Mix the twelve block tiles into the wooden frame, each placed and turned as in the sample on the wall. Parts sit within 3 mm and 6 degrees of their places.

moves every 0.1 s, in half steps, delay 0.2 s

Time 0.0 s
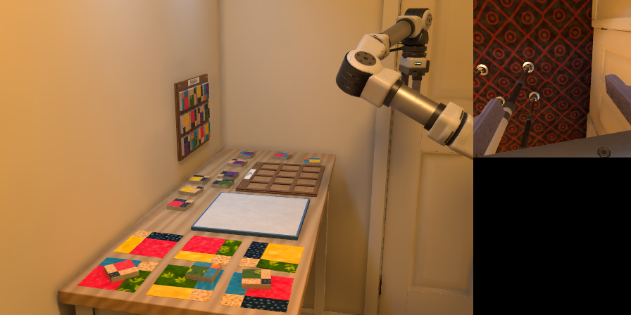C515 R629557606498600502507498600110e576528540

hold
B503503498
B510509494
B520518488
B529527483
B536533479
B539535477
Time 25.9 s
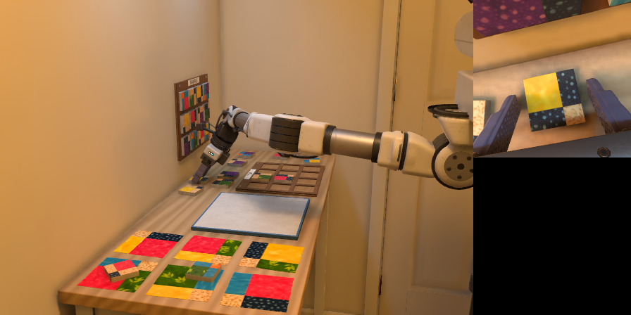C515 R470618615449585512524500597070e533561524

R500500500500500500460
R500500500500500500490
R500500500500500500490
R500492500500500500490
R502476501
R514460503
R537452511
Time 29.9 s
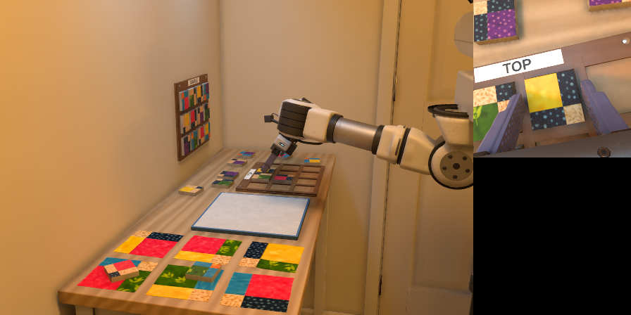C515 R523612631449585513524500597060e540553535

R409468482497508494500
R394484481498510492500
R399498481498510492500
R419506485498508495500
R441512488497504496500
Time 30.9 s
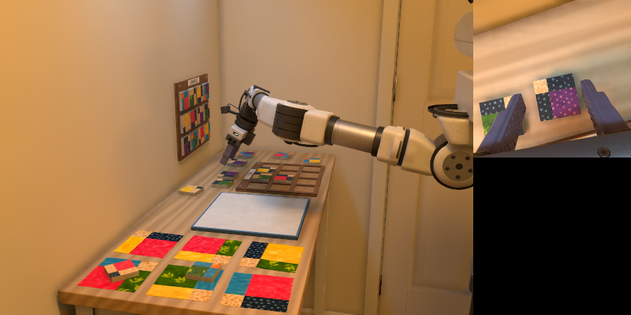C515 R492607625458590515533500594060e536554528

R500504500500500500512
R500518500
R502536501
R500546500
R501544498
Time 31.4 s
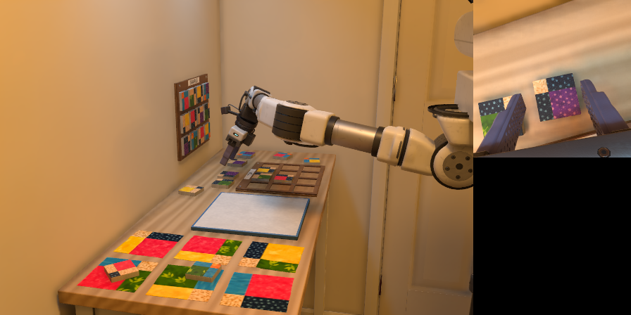C515 R493610625458589515533500594069e536556528

R500534500
R502524501
R502512501
R500504500
hold
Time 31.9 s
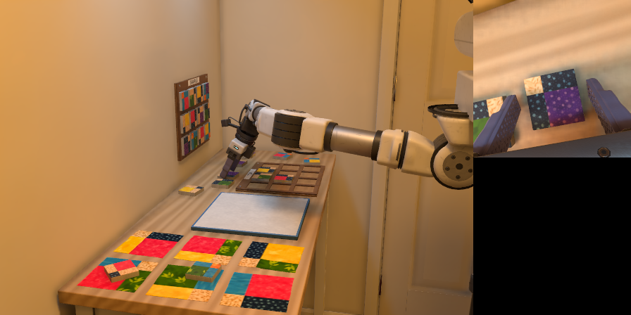C515 R493618625458589515533500594072e535560528

hold
R500500500500500500460
R500500500500500500460
R500500500500500500460
R500500500500500500460
R500500500500500500460
R500500500500500500490
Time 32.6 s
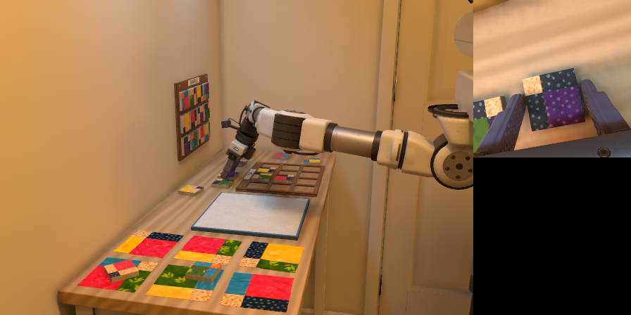C515 R493619625458589515533500594055e535560528

R500496500500500500490
R501484498500502500490
R505468496500504500500
R520456488500514500500
R538452477500528500500
R559460464498544499500
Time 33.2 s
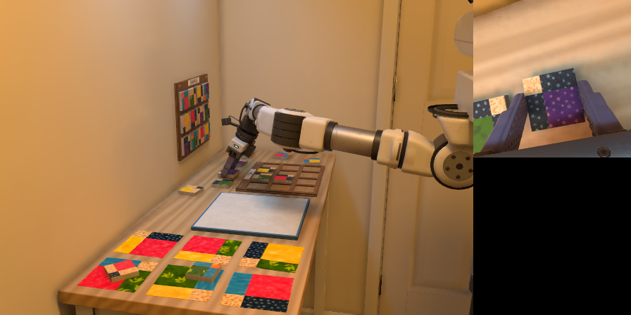C515 R495613624459589517538500593054e534557525

R575472455498556499500
R584488448498562499500
R587498445498564499500
R589502446498566499500
R590504445498566499500
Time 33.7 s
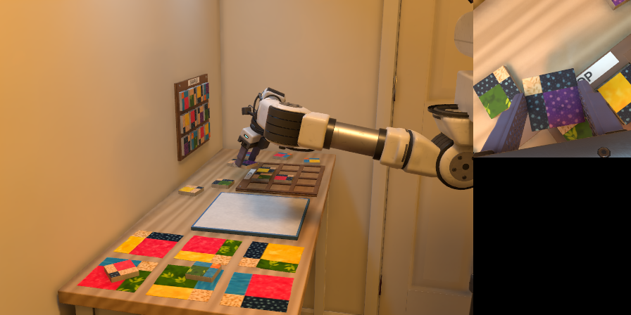C515 R512606613469589533573500568054e529553502

R590504445499564497500
R590506445499564497500
R587508445498564499500
R582512447498560499500
R572518453499552497500
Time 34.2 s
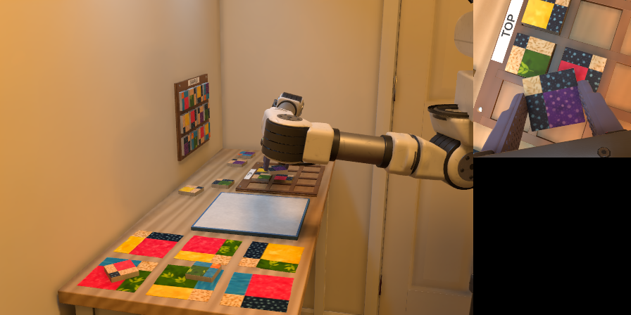C515 R535607599492589544599501516054e528557483

R557520463499542497500
R540522474498528499500
R525522484500518500500
R511516492
hold
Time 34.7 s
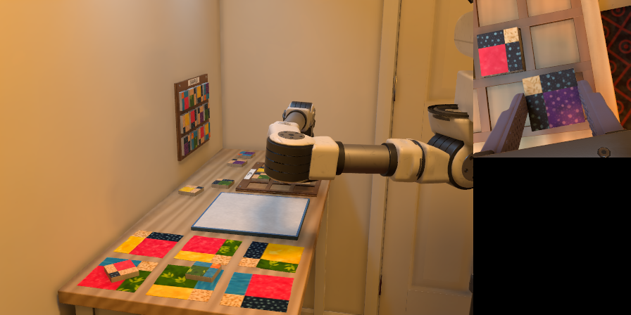C515 R551611589510590543598500478054e528563476

hold
hold
hold
R501504503
R501508503e499510502
R499514502e499514502
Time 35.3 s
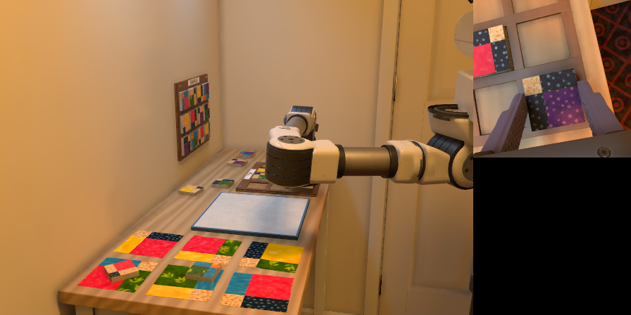C515 R551613589511589544597500476054e528564475

R499516502
R500514500
hold
R498504499
hold
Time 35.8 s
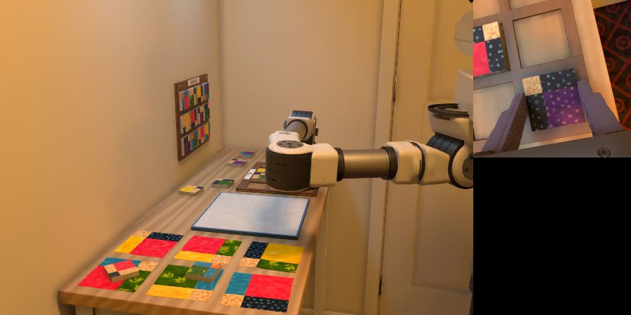C515 R551616589511589544597500476054e528566476

R500500500
hold
R500500500500500500510
R500500500500500500506
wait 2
R500498500
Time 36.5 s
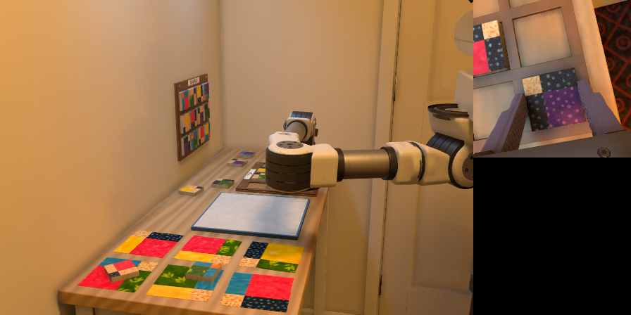C515 R551616589511589544597500476064e528567476

R500484500
R496470500500498500500
R474458502500488500500
R443456503501474498500
R414466503503460499500
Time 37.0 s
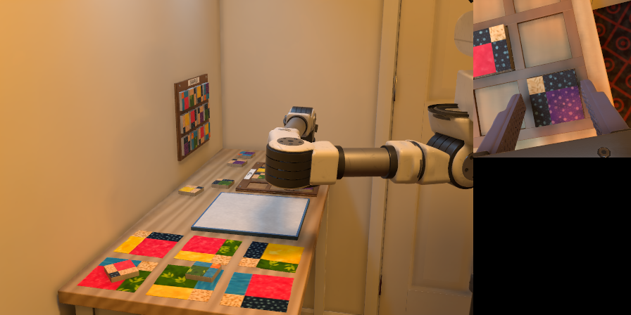C515 R547609589508589544598500482060e528563475

R392476505504450500500
R382488503504444502500
R378494501502444501500
R380498502502444501500
R380498502504444502500
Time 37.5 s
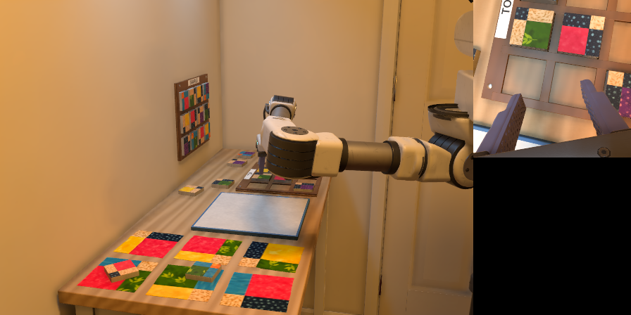C515 R521605590489588546597500524060e529558474

R381500501504444502500
R382500499503444504500
R382500499503444504500
R384500500503444504500
R391502499503448504500
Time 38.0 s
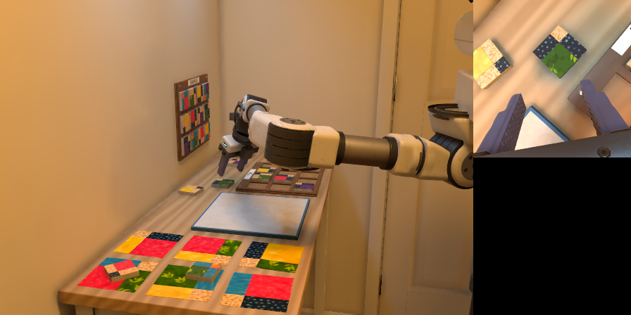C515 R490605589467587536573500569060e528555481

R405504498503454504500
R426506498501464503500
R448508499501476503500
R474506502499488502500
R493504501499496502500
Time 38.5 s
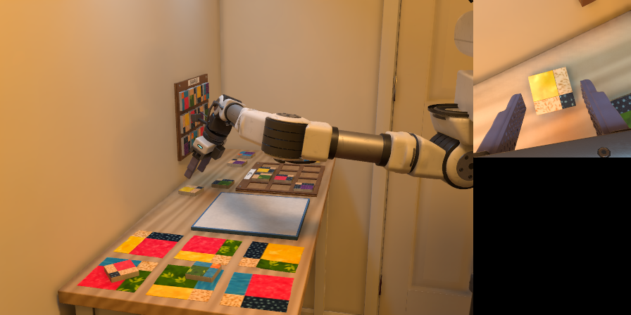C515 R467606588454586522543500590060e528555492

R500500500
hold
R500502500500500500512
R500518500
R499534502500502500500
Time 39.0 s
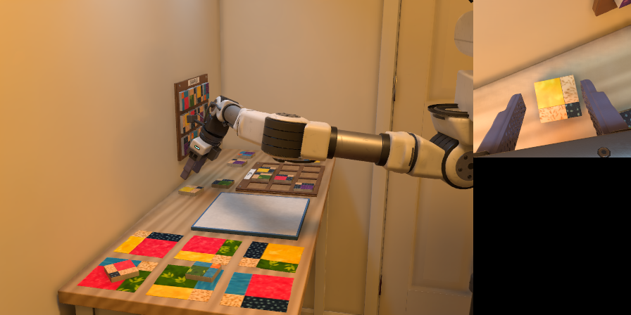C515 R466607589453586521541500591060e528556493

R501544503
R502542501
R500534500
R498524499
R500514500
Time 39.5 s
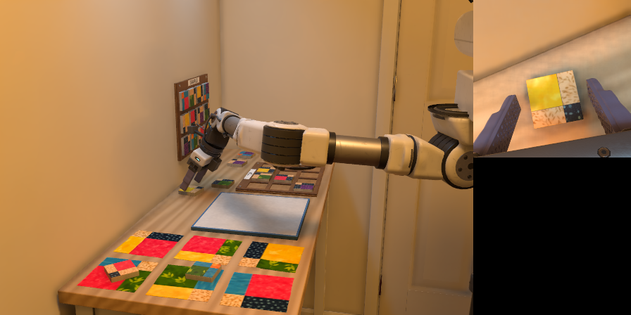C515 R466617589453586521542500591072e527560493

hold
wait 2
R500498500500500500460
R500498500500500500460
R500500500500500500460
hold
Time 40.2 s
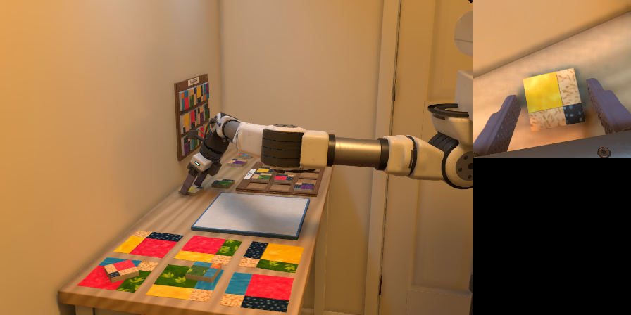C515 R466618589454586521542500591072e527561493

R500500500500500500460
R500500500500500500490
R500492500500500500490
R502478501500502500490
R515462502500508500500
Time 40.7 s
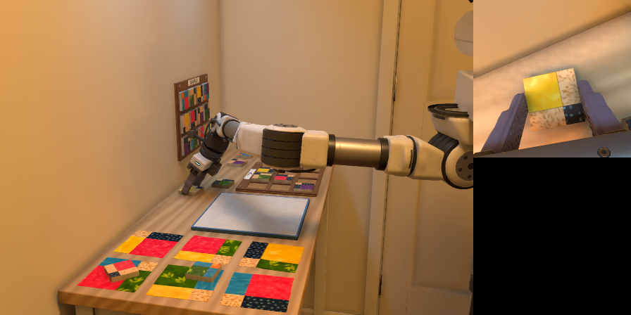C515 R466618589454586521542500591054e527561493

R537452504500522500500
R561454506500536500500
R580466508500548500500
R594482508498556499500
R598492508498558499500
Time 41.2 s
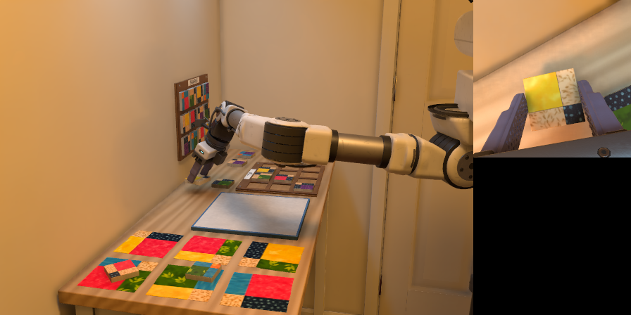C515 R478607590460586532562500578054e528556486

R599500507499558497500
R599502507499558497500
R599504507501558498500
R601504508500560500500
R600506505498560499500e500528488
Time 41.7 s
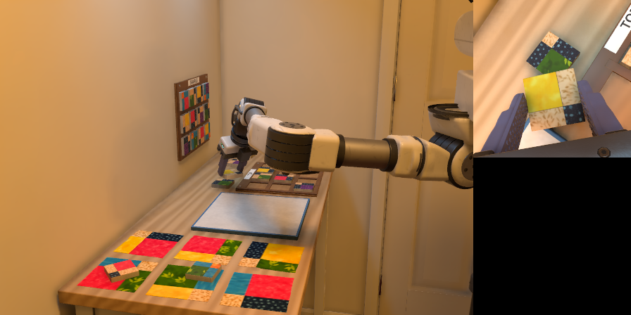C515 R501606592479586546591500541054e528559476

R600508505498558499500e498530499
R592512503499552497500e498532499
R579516502499546497500
R559518501500534500500
R538520501500522500500
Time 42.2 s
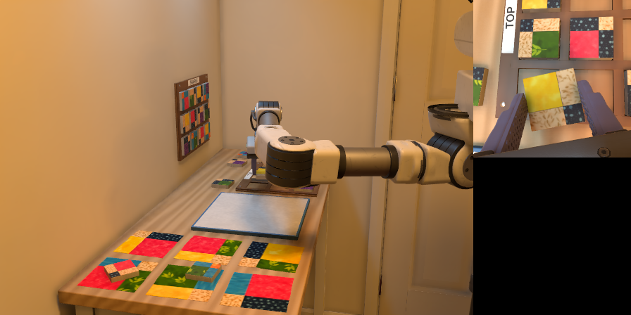C515 R527608593505586551600500490054e528566475

R522516501500512500500
hold
R500502500500502500500
R498500499
hold
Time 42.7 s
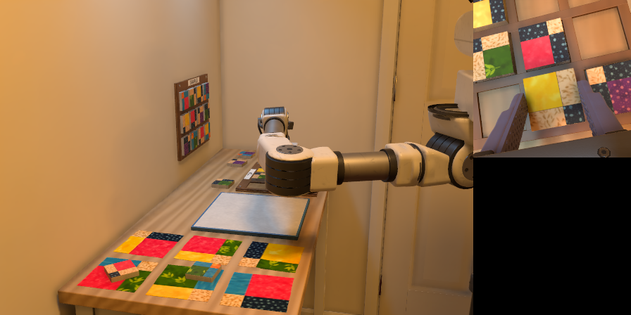C515 R534611594512586550597500476054e528569475

R500502500
R500508500
R501516498
R499520497
R498520499
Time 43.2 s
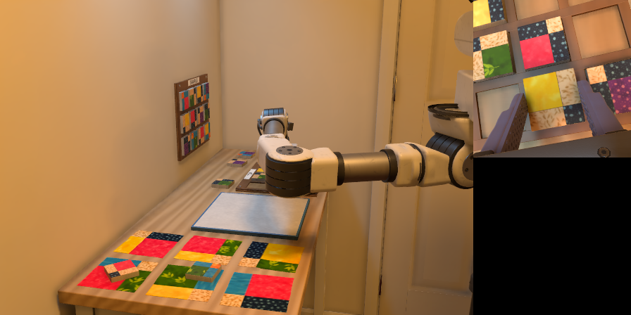C515 R534613594512586550597500475054e528570475

R500514500
hold
R500502500
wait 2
R500500500500500500510
R500500500500500500506
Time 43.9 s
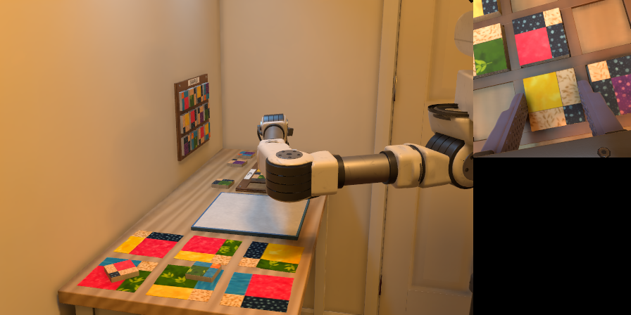C515 R534616593513586550597500475054e528571475

hold
hold
R500492500
R500478500
R492464489500498500500
R478456470498494499500
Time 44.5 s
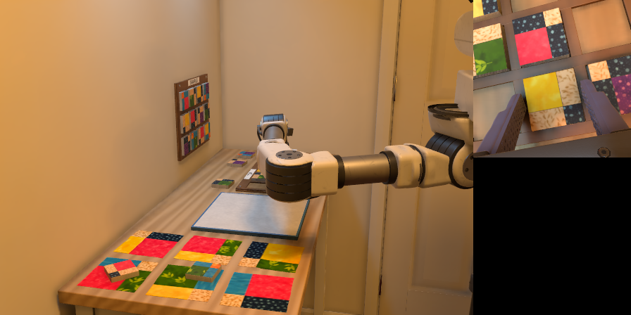C515 R534615593513586550597500475060e528570475

R456460444497490501500
R439468421497486501500
R430482404498482499500
R425492399500482500500
R425500399497482501500
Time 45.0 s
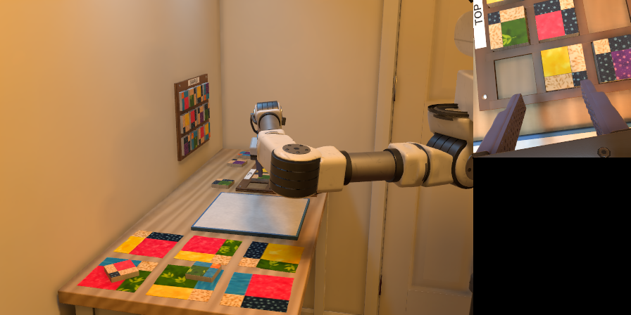C515 R524605580508587549599500484060e532566460

R425502399497482501500
R425500399498482499500
R423500398498482499500
R425500399497482501500
R425500399497482501500
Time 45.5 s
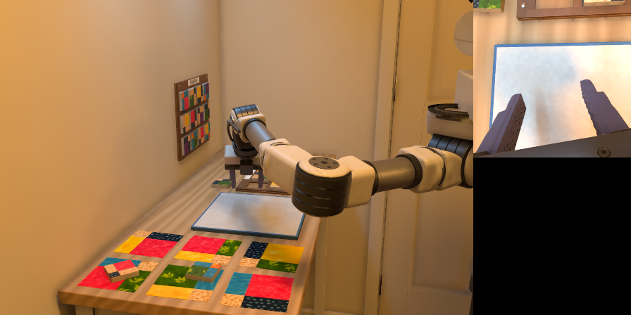C515 R504605552500587549600500500060e541568441

R425500399497482501500
R425500399497482501500
R425500399497482501500
R425500399498482499500
R425500399498480499500
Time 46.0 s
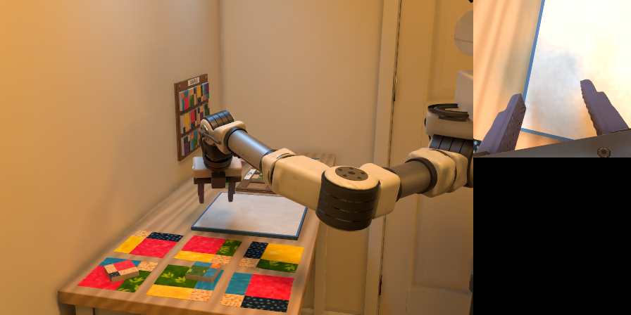C515 R485605525492588547599500517060e549568431

R425500399497480501500
R425500399497482501500
R425500399497482501500
R425500399497482501500
R425500399497482501500
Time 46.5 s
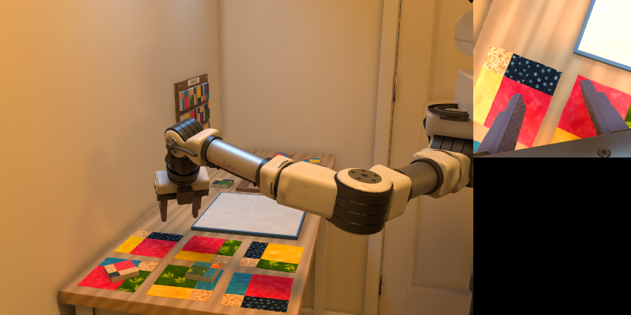C515 R465605498485589544594500533060e551567429

R430502404500482500500
R437504415498484499500
R451508432497488501500
R463508452497490501500
R475508470
